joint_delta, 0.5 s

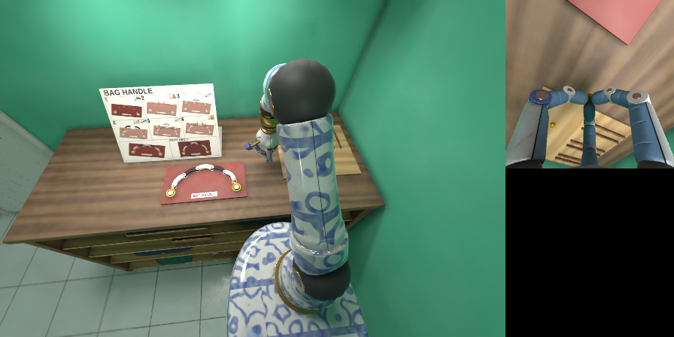R joints -16 31 -15 107 11 43 -5, 509 36 68, 0 0 -100, 100 1 0, 8, tips 0 -12 132, 10 6 132, -11 6 133. Torso joints 518. Base. Head -6 56. Camera 11 144 711, 56 -6 -82, -10 -99 0

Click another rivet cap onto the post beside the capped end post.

R337510497485503506666492t500505497i493496495m508496495
